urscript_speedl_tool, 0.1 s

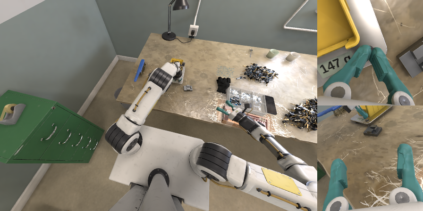R 405 585 316, -54 19 82, 83 1 55, 72. L 172 670 613, 32 90 27, 64 0 -77, 0. Camera 716, 0 88 48, 100 0 0

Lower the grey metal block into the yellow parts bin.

speedl(in_tool([0.000, 0.000, 0.000, 0.00, 0.00, 0.00]), a=5) # right
rq_move(0) # right
speedl(in_tool([0.000, -0.002, -0.006, 0.00, 0.00, 0.00]), a=5) # left
rq_move(254) # left
